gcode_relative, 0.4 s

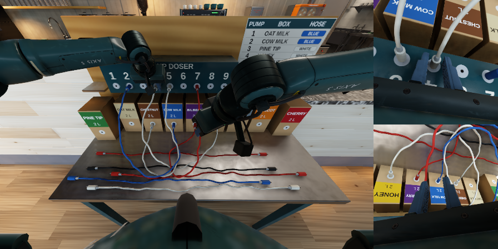R 382 -49 1044, 42 25 -87, -52 85 -1, 26. L 617 135 1069, 60 1 -80, -2 100 0, 26. Base. Head 0 41. Camera 113 0 1303, 75 0 -66, 0 -100 0

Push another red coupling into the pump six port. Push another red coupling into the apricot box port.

T1 G91 G1 X7.3 Y-19.9 Z-9.6 A0.0 B0.1 C-8.3 S26.2
T2 G91 G1 X-27.1 Y4.7 Z25.0 A0.0 B0.0 C1.5 S25.6
